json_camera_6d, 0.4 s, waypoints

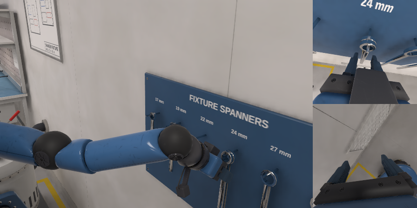R -3 586 855, 31 79 52, -9 57 -82, 94. L 175 189 730, 60 47 65, 60 27 -75, 40. Camera 1732, 0 -94 -33
{"right": {"position": [-0.003, 0.586, 0.855], "rotation": [0.948, -0.203, -0.246, -0.088, 0.572, -0.815], "gripper": 0.094}, "left": {"position": [0.175, 0.189, 0.730], "rotation": [0.527, -0.841, 0.126, 0.603, 0.266, -0.752], "gripper": 0.040}}

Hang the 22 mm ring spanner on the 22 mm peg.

{"right": {"position": [-0.004, 0.586, 0.855], "rotation": [0.948, -0.204, -0.246, -0.088, 0.572, -0.815], "gripper": 0.094}, "left": {"position": [0.179, 0.190, 0.733], "rotation": [0.537, -0.833, 0.134, 0.601, 0.266, -0.753], "gripper": 0.040}}
